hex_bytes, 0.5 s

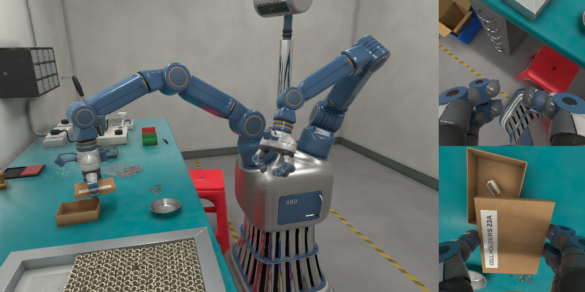R -393 401 830, 1 100 0, -42 0 91, 80, tips 0 -51 116, 15 51 117, -16 51 117. L 148 347 802, -29 88 -37, -80 0 61, 25, tips 0 25 108, 15 -23 109, -16 -23 109. Camera 486, 0 32 95, 100 1 0

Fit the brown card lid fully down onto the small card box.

A5469085E8008099B36E9800800800800800800800800800800800800800800800C81800800800800800800800800800
